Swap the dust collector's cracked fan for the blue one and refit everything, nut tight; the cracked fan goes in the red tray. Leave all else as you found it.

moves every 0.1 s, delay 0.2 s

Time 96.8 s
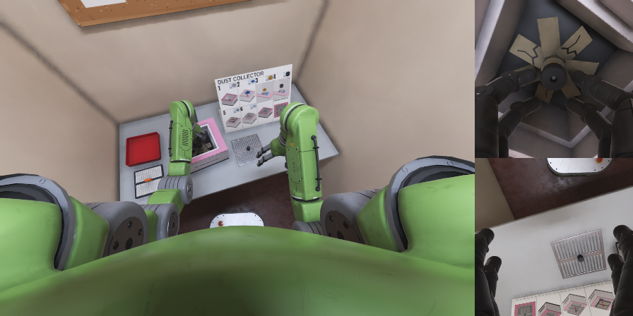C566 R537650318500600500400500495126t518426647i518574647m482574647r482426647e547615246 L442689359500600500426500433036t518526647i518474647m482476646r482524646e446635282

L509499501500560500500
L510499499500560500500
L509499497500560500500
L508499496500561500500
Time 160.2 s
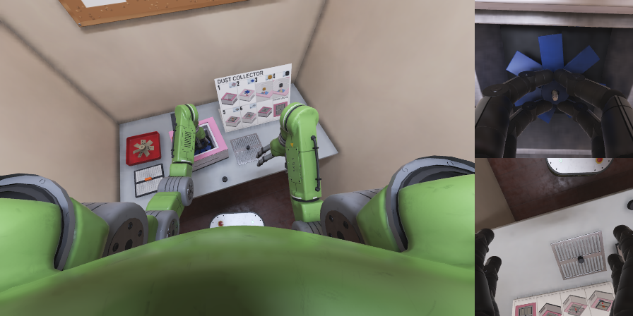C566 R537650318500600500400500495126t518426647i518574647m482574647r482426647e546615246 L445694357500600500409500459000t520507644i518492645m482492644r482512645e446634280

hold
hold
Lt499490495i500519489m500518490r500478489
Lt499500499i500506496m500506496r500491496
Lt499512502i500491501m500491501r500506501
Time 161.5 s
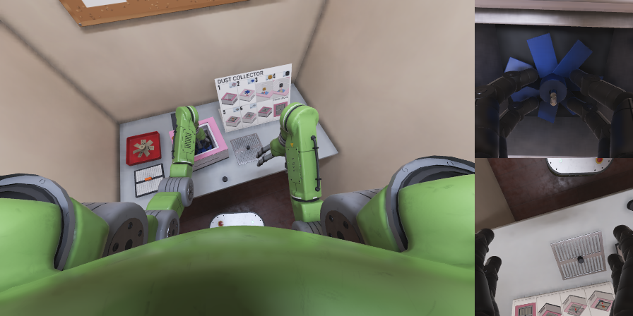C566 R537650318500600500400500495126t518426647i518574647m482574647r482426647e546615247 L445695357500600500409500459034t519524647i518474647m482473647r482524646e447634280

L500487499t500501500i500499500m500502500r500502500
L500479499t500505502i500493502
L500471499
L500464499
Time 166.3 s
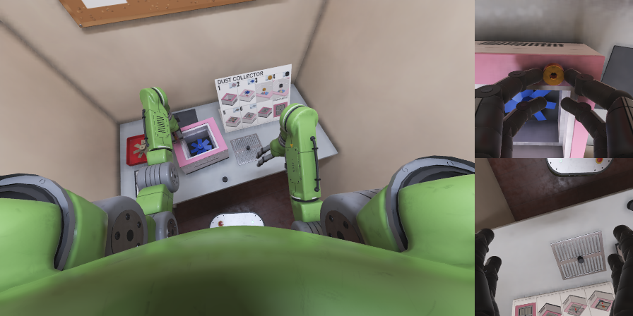C566 R537651318500600500400500495126t518426647i518574647m482574647r482426647e547616246 L420676361500600500459500591022t519518647i518480647m482485646r482515646e438620286

Lt500485494i500522491m500515493r500485493
Lt500485494i500522491m500510496
Lr500492496
hold
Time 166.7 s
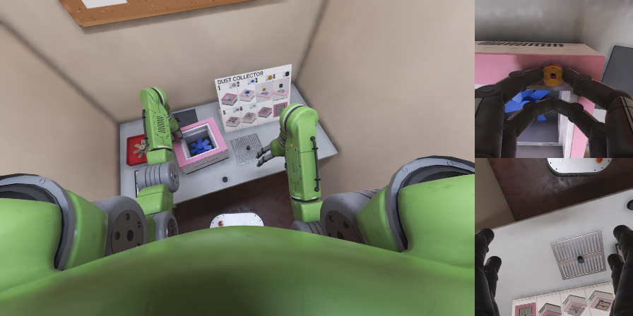C566 R537651318500600500400500495126t518426647i518574647m482574647r482426647e547616246 L420676361500600500459500591018t519516647i518481646m482494643r482506642e438620286

hold
L500492499
L501483499500498500500
L505476499501492500500
L510476499500484500500t500490496i500516494m500502499r500498499
L516482499500472500500t500491497i500514495m500501500r500500501
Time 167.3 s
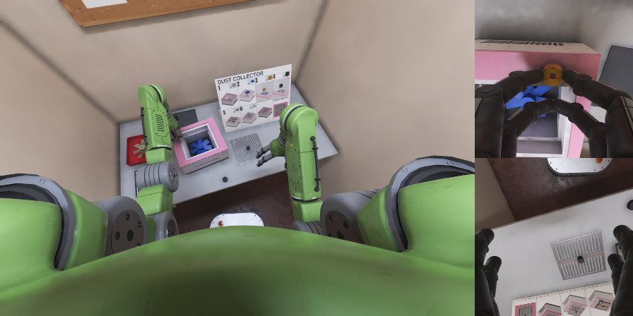C566 R537651318500600500400500495126t518426647i518574647m482574647r482426647e547616246 L421671361500600500455500589018t519516647i518481646m482494643r482506642e438618286

L521490500500462500500t500490496i500516494m500502499r500498499
L522498500499457500500t500488495i500518493m500505498r500495498
L521500501499456500500t500486494i500520492m500507496r500493496
L521502500500456500500t500485494i500522491m500509496r500491496
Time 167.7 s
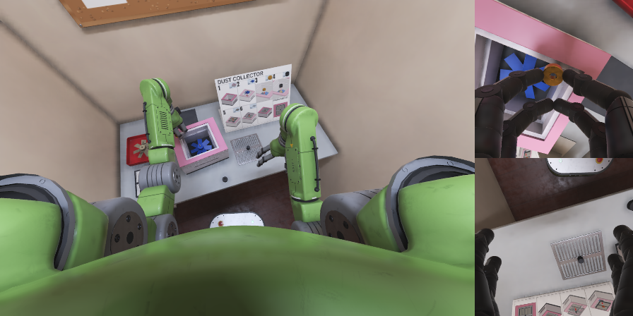C566 R537651318500600500400500495126t518426647i518574647m482574647r482426647e547616247 L428666361500600500418500558019t519516647i518481647m482493643r482507643e441619286

L521504499500457500500m500508496
L521506499500457499500
L522507500500458499500
L520507500500464500500
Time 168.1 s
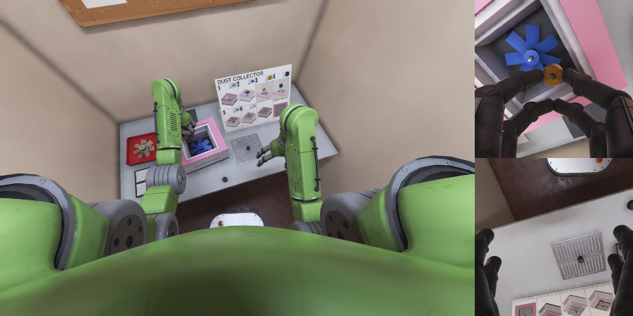C566 R537651318500600500400500495126t518426647i518574647m482574647r482426647e547616246 L437668361500600500400500499018t519516647i518481646m482494642r482506642e444623286

L515506500500472500500
L509504499500484500500
hold
hold
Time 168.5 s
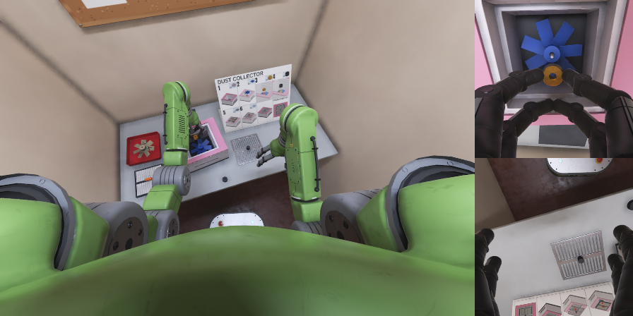C566 R537651318500600500400500495126t518426647i518574647m482574647r482426647e546616246 L443671361500600500409500459018t519516647i518481646m482494642r482506642e446626287

hold
hold
L500509499
L499518499
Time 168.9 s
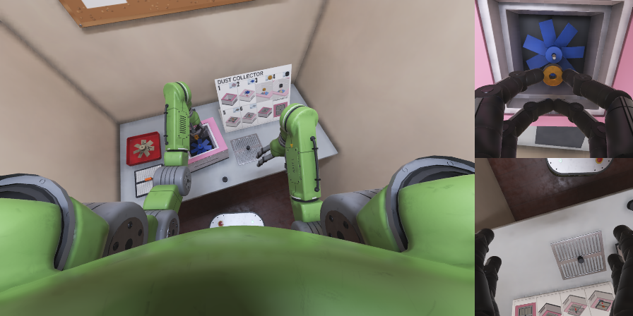C566 R537651318500600500400500495126t518426647i518574647m482574647r482426647e547616246 L443671362500600500409500459018t519516647i518481646m482494642r482506642e446626287

L499525498
L499527498
L500526498
L500522499
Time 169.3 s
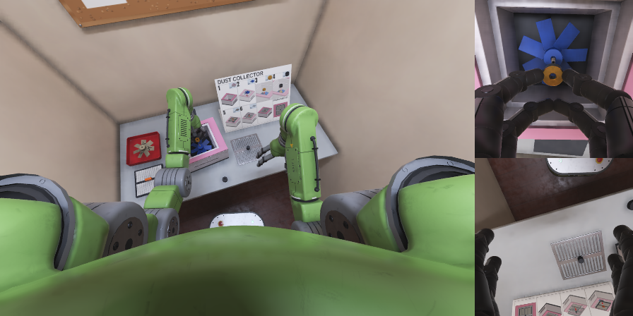C566 R537651318500600500400500495126t518426647i518574647m482574647r482426647e547616246 L443680361500600499409499459018t519516647i518481646m482494642r482506642e446629285

L500517499
L500513499
L500506499
L500502499
